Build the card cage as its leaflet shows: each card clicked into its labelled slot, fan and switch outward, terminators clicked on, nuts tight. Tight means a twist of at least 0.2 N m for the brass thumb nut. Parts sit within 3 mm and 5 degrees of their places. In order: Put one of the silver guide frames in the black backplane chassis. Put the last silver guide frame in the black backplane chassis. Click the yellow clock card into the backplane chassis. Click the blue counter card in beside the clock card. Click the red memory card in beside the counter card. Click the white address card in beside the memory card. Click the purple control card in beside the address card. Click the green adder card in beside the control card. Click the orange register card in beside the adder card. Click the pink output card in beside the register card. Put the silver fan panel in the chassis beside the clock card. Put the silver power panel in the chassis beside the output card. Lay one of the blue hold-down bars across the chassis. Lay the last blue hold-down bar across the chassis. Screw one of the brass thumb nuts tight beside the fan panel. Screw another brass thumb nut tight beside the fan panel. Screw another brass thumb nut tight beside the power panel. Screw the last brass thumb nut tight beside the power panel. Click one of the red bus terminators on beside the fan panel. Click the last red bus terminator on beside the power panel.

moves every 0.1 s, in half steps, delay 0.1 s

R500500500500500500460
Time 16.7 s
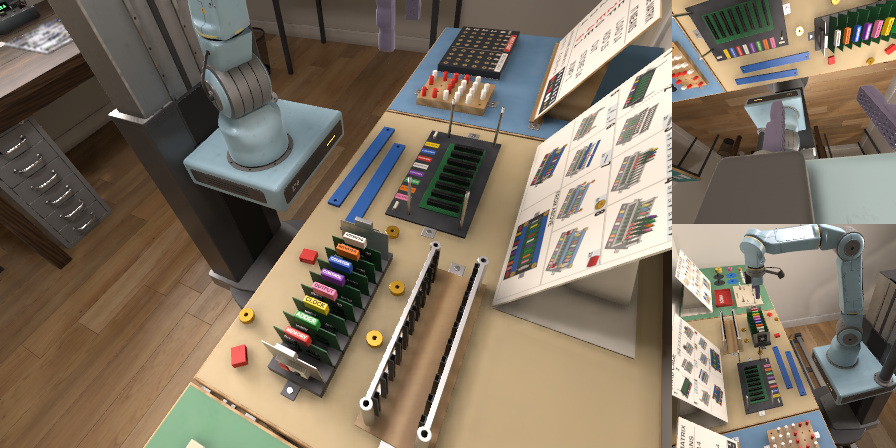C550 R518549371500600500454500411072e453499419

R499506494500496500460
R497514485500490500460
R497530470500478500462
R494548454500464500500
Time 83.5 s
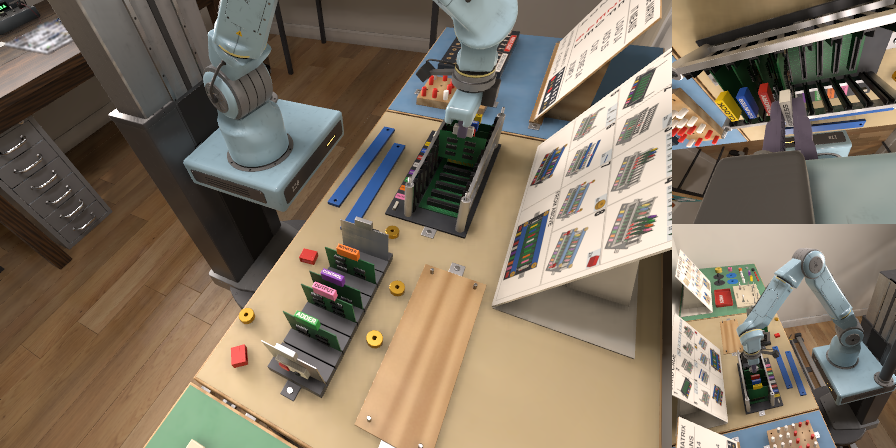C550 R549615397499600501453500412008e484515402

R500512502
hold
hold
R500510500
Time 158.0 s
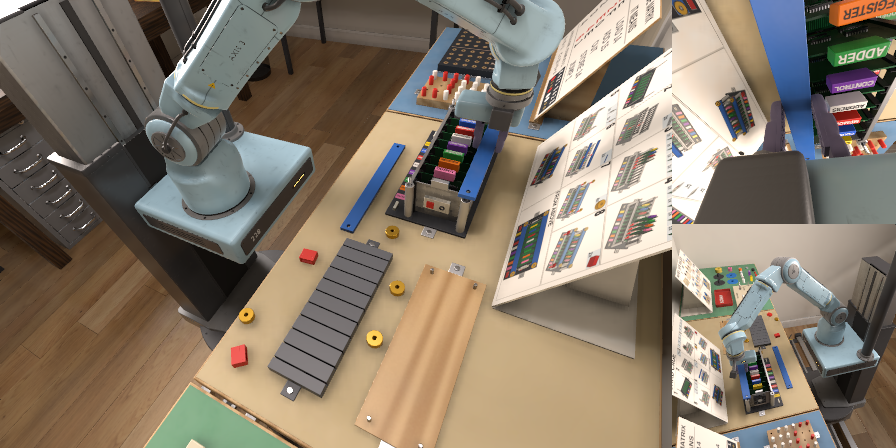C550 R561616385500600500412500547027e489528378

R498510500
R498514500
R500512500
R500508500
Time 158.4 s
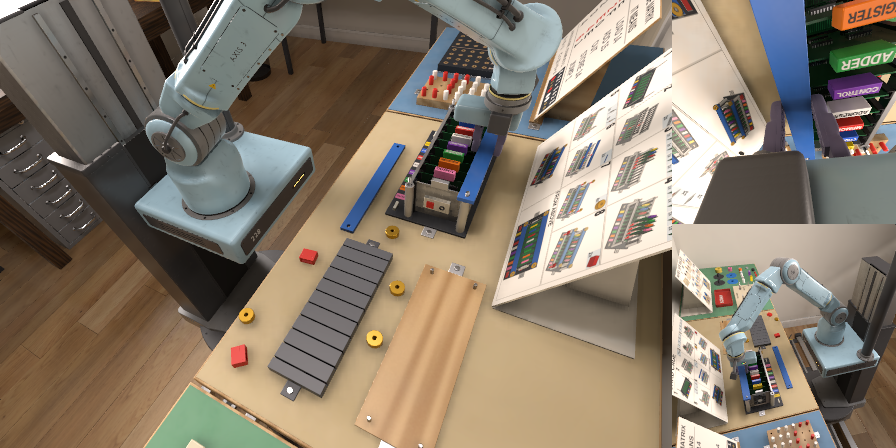C550 R560618385500600500412500547027e489529378

hold
hold
R500502500500502500510
R500502500500502500504
hold
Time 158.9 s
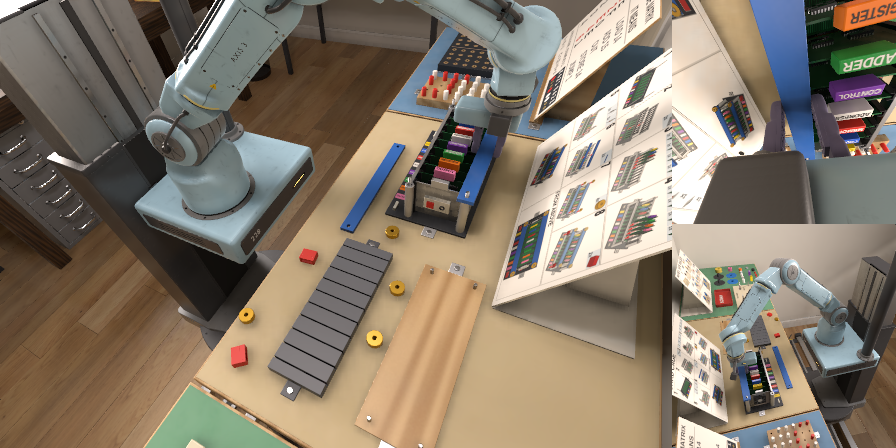C550 R561619385500600500412500548033e490529378

hold
R500494500
R502484499
R500472498
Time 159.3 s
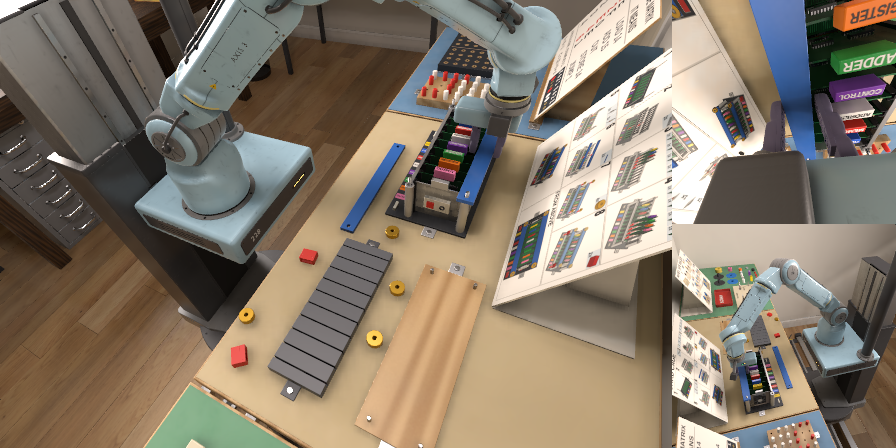C550 R561619385499600500412500548031e490529378

R496460499
R479460503
R454474506
R428488508
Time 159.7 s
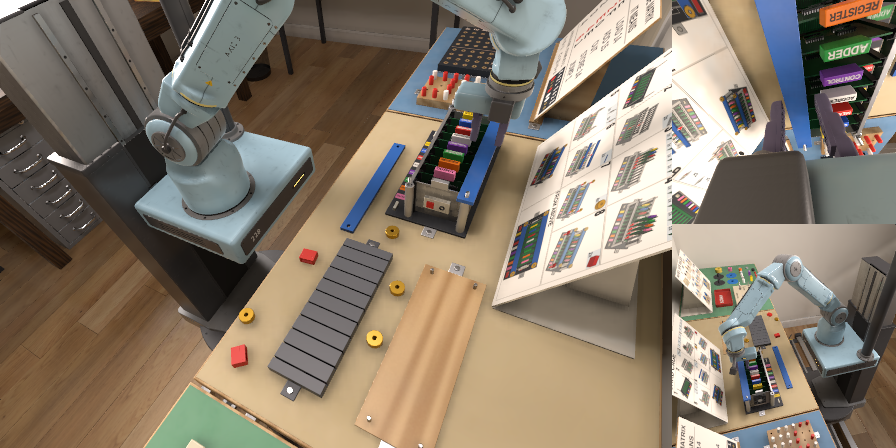C550 R557611386500600500412500548031e484523379

R407494511500498500500
R396496515e427450503
R394498514
R394500512
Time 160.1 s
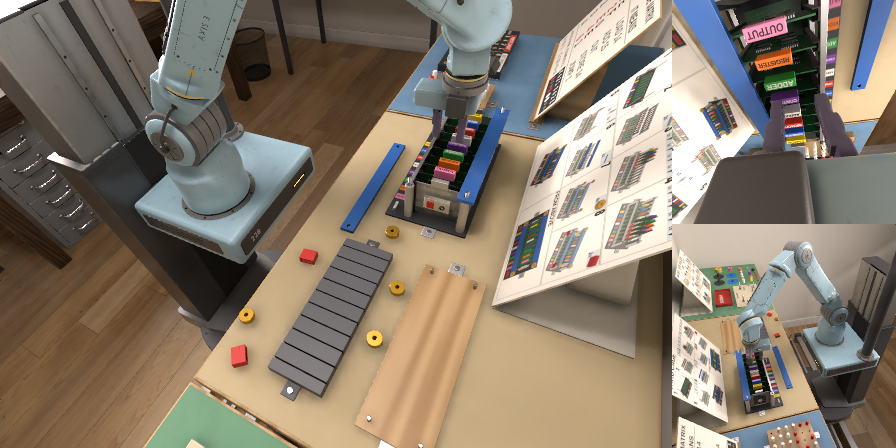C550 R537610388500600500412500547031e468512381

R394500512
R403506510
R424518509
R449538508
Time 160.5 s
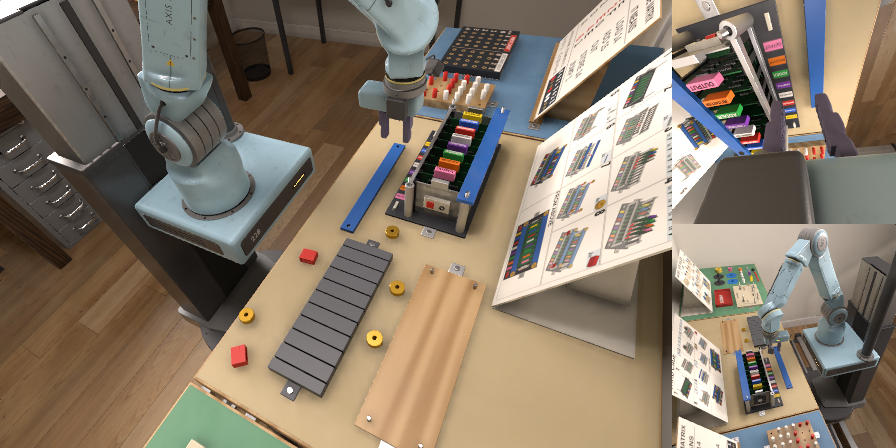C550 R518610391500600499412500547031e457506385

R472558506
R491572502
R498576500
R500566500
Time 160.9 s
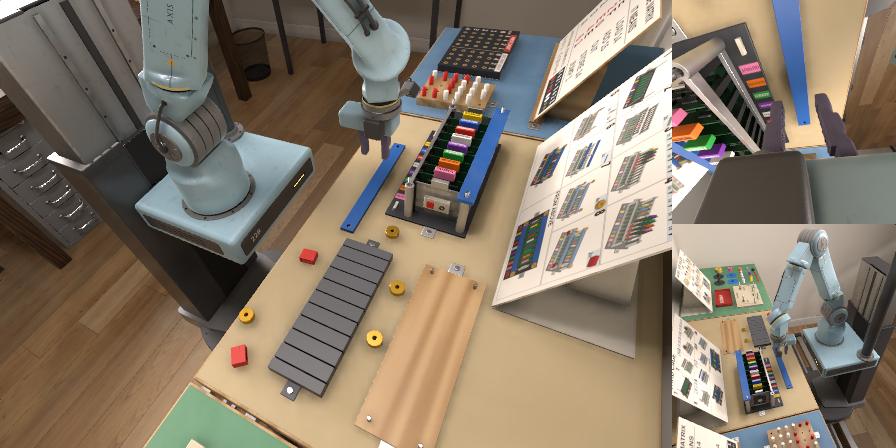C550 R510622392500600499412500547031e461507385

R500544500e537522490
R498526500
hold
hold
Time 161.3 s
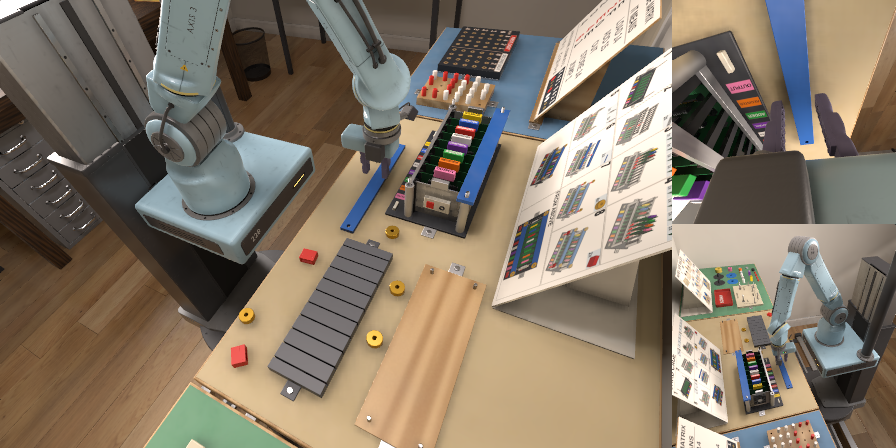C550 R510633392500600499412500547031e470512383

hold
hold
hold
R500500500500500500504
hold
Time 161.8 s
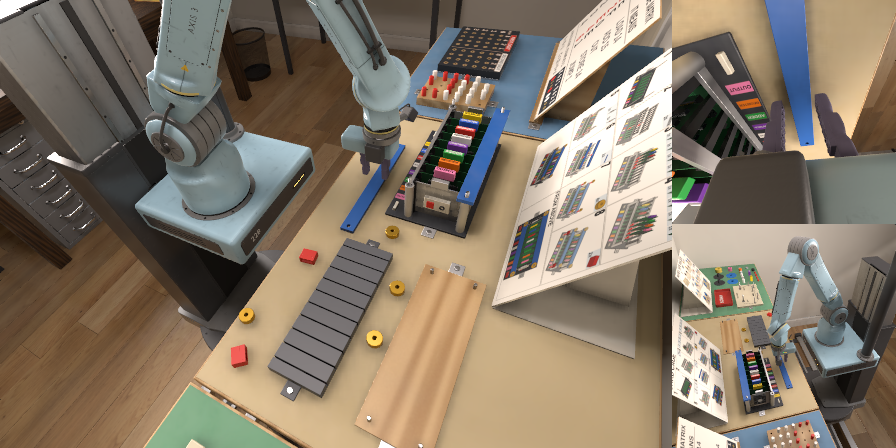C550 R510633392500600499412500547031e470512383

R502504500
R501512502
R501522502
R500528500
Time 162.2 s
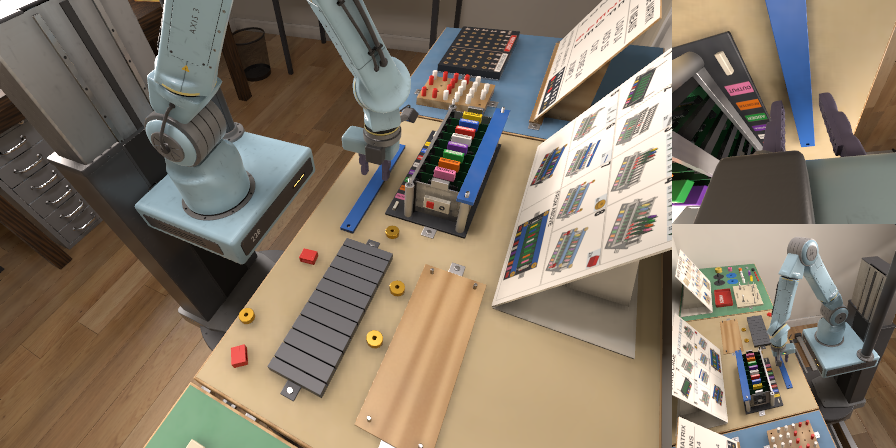C550 R510634392500600499412500547035e471513383

R500528500
R497522503
R495514503
hold
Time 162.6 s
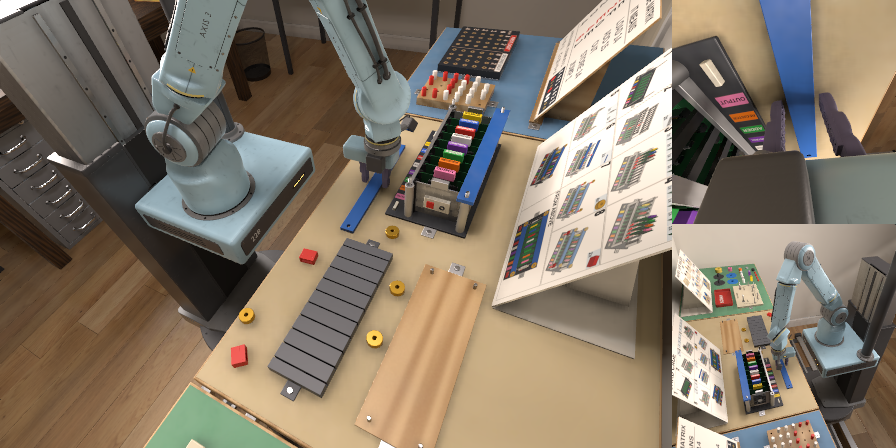C550 R510640392500600499412500547035e476516384

hold
R500500500
hold
R500500500500500500465
hold
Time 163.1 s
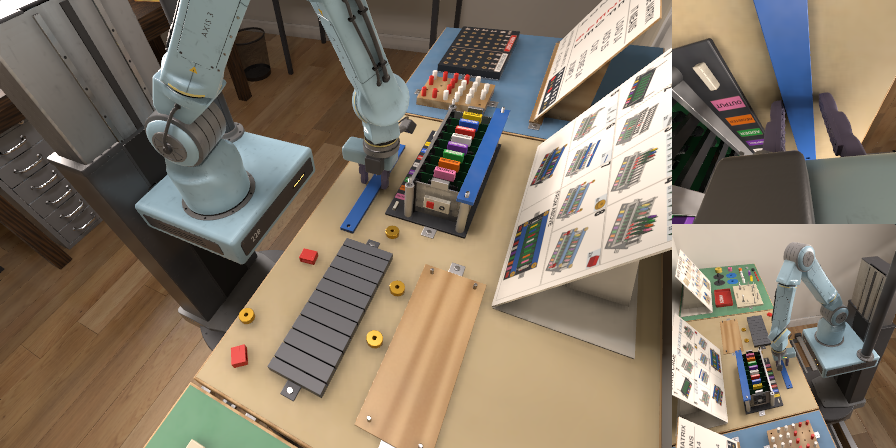C550 R510641392500600499412500547034e476516384

hold
hold
hold
hold
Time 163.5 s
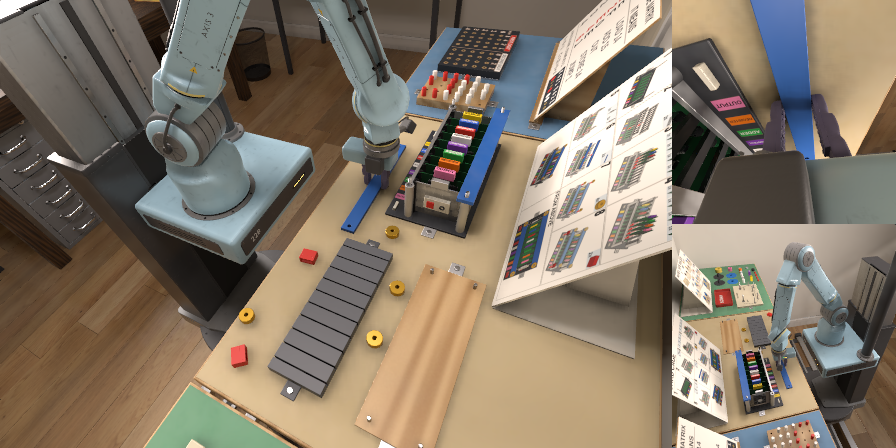C550 R510641392500600499412500547027e476516384

R500494500
R500480500
R500454500
R500428500
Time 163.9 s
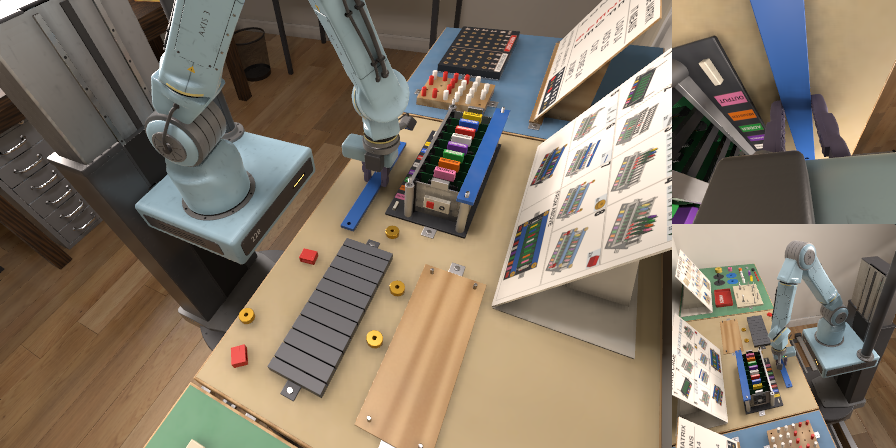C550 R510636392500600499412500547027e472513384

R500408500
R502398500
R506406499
R516422502
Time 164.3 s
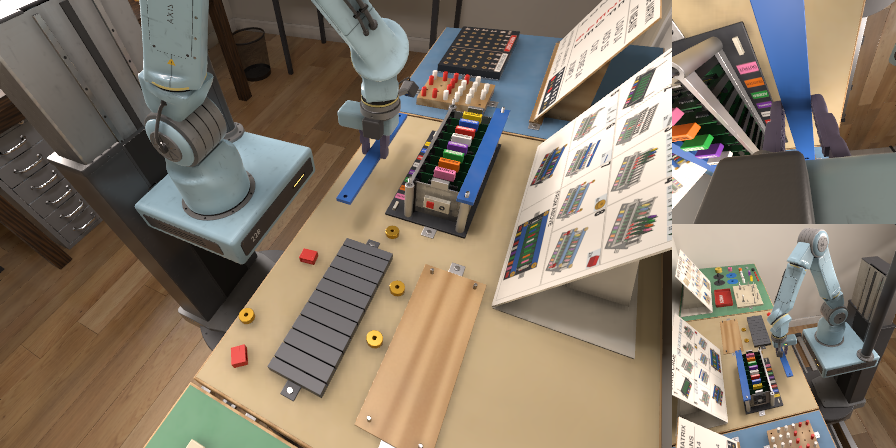C550 R510617392500600499412500547027e459506385

R537446507
R565476511e533514489
R585494514e562528482
R597500517
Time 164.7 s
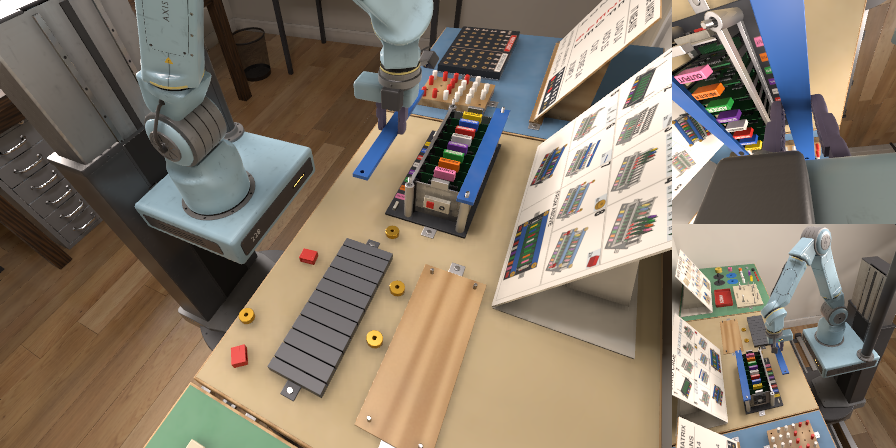C550 R520608394499600499412500547027e456505386

R589504517
R567512512
R542518506
R518520502
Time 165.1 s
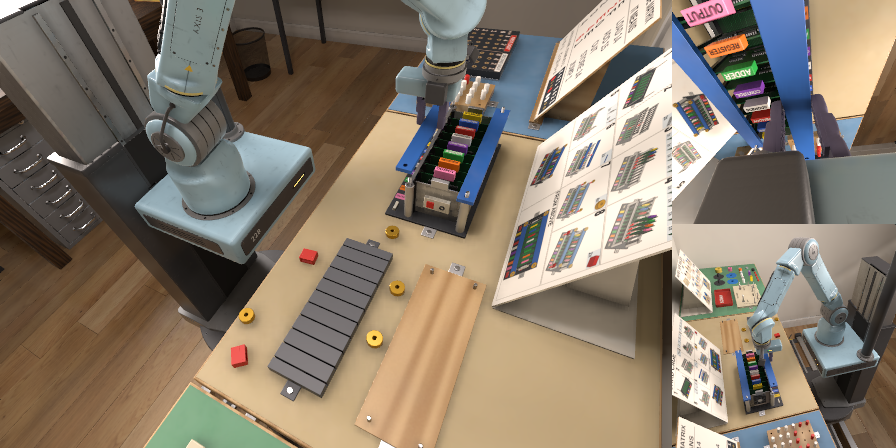C550 R538610397499600500412500547027e472514384

R504516501
hold
R500502500
hold
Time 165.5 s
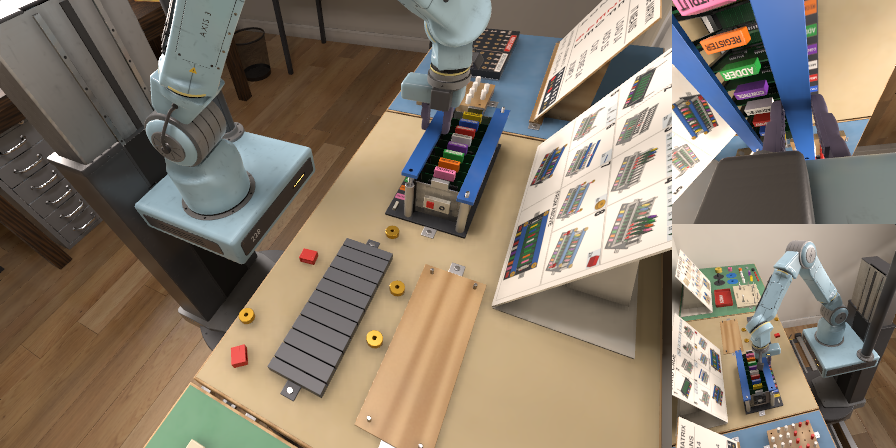C550 R539612397500600500412500547027e474515384

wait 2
R498504501
R498508501
R498512501
R500512502
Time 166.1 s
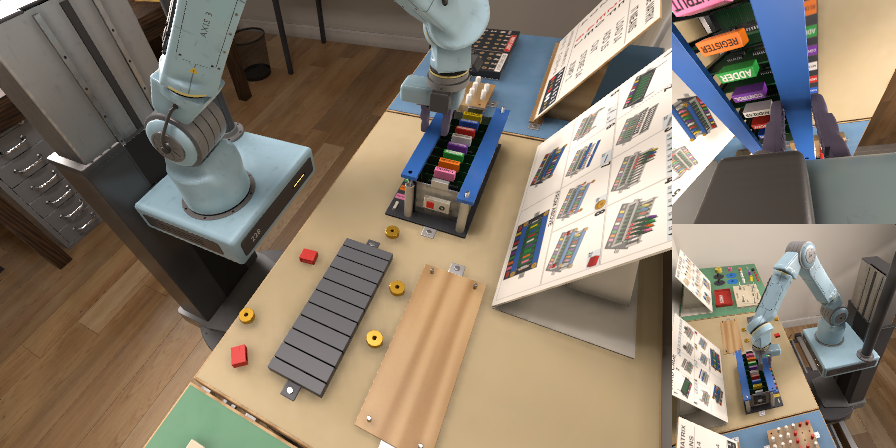C550 R539614397500600500412500547027e474515384

R500512500
R500510500
R500506500
hold
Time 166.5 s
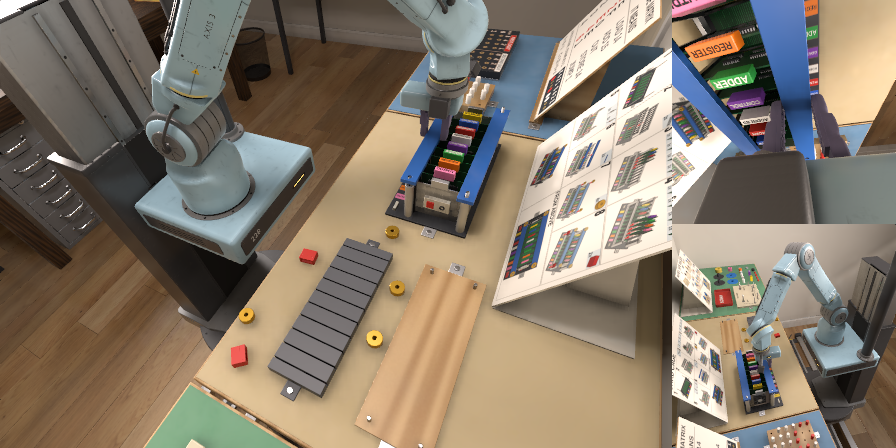C550 R539616397500600500412500547027e476516384

hold
hold
R500504500
R500510500
R500514500
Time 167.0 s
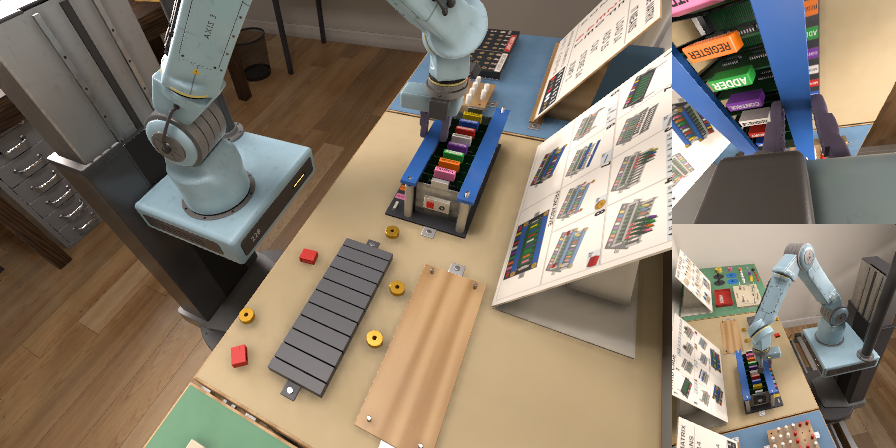C550 R539618397500600500412500547027e476516384

R500512500
R498508500
hold
hold
R500504500500500500510
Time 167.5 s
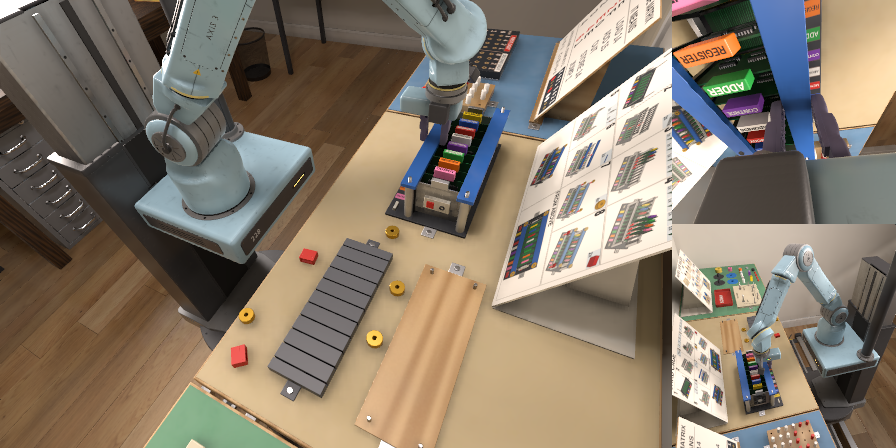C550 R539619397500600499412500547027e477517384

R500504500500500500507
hold
hold
R500494500
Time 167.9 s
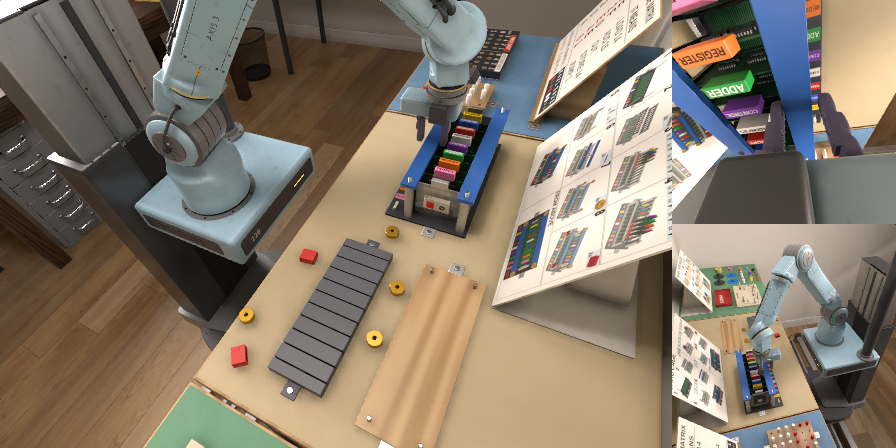C550 R539619397500600499412500547034e477517384

R502484499
R501470496500498500500
R499458496500492500500
R494460490500476500500
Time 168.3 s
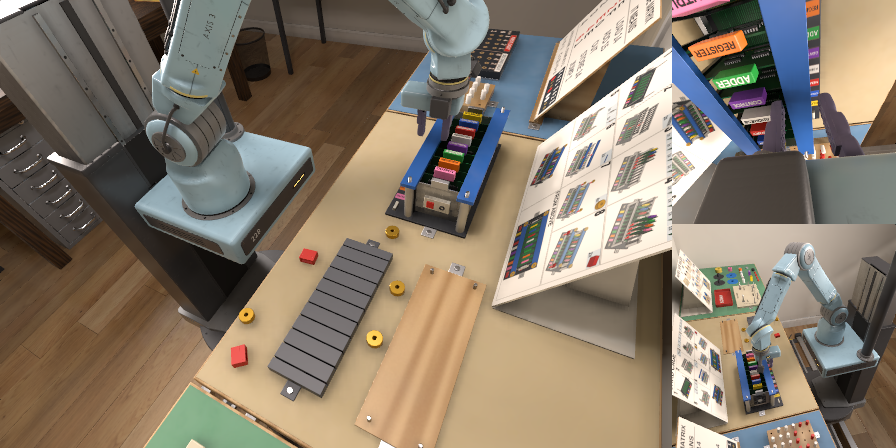C550 R539615397500600500411500545034e476516384

R488474483500454500500e478490478
R481488475500434500500e479494468
R474496469500418500500e476494463
R471500466500408500500e474494463
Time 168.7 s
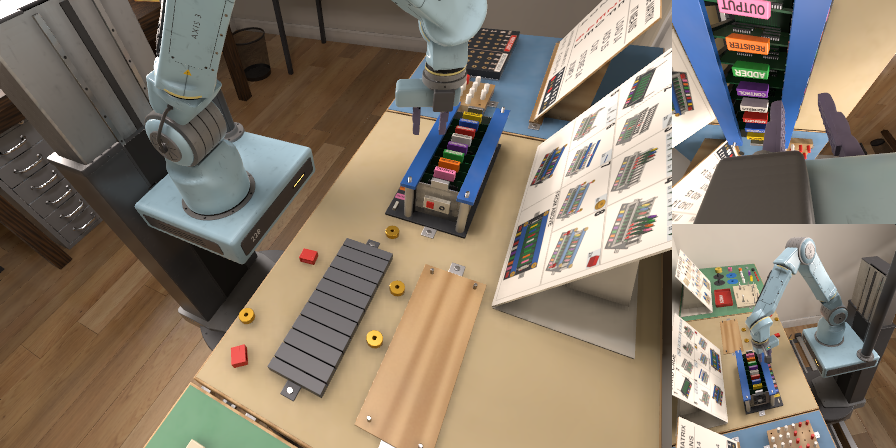C550 R535610393500600500400500508034e470513380

R469500464500402500500e474496461
R471500465500400500500e472498461
R471500465500402500500e472498461
R469500464498402500500e472500461
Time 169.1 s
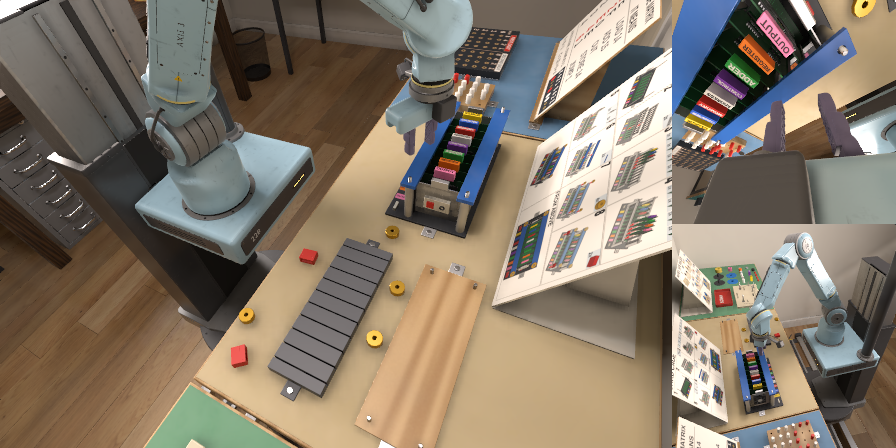C550 R528610384500600500427500432034e463512369

R470500462498400500500
R471500465500402500500
R471500465500402500500
R471500465500402500500
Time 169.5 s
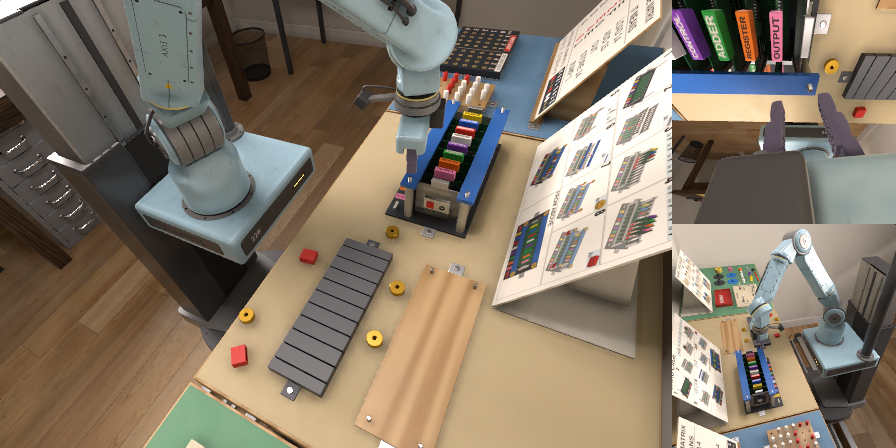C550 R522610377500600500483500401034e458512363

R469500464500402500500e468508453
R469500464500404500500e468510453
R469500464500402500500e465512455
R471500465498402500500e467514457
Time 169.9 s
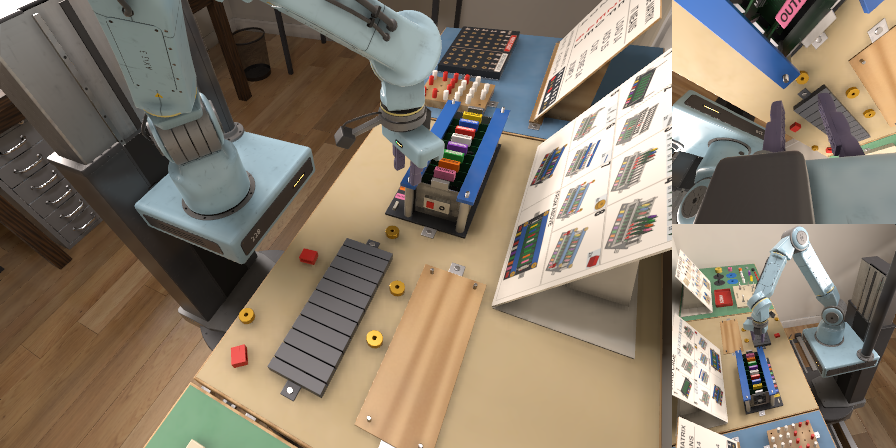C550 R516610369500600500555500416034e451514353

R471500465498402500500
R473506467500412500500
R478516472500424500500
R484534480500444500500
